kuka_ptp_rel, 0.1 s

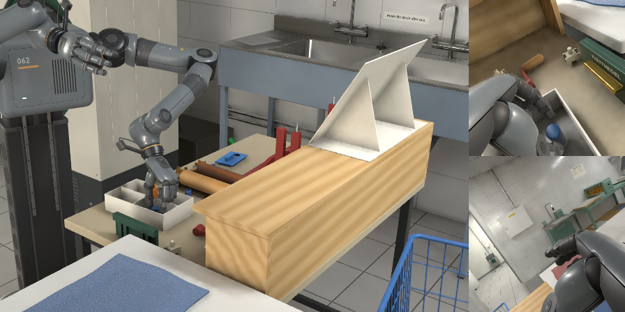R joints 75 58 -37 125 -141 73 -48, 533 42 489, 50 80 -33, 86 -49 14, 96, tips 17 -13 122, 29 106 123, 6 107 125, -18 107 121. L joints 49 71 -65 116 -142 61 -85, 515 161 48, 5 -22 -97, -94 -35 3, 17, tips 17 -24 124, 26 -71 126, 6 -44 75, -13 -40 67. Torso joints 674. Base. Camera 1942 -501 837, -78 50 -38, 53 85 2

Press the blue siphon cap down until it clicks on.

R: PTP_REL {A1 0.00, A2 0.06, A3 0.05, A4 0.11, A5 0.03, A6 0.05, A7 0.04}
L: PTP_REL {A1 -0.03, A2 -0.02, A3 -0.03, A4 -0.02, A5 -0.09, A6 -0.03, A7 0.04}
L: GRIP(16.3)
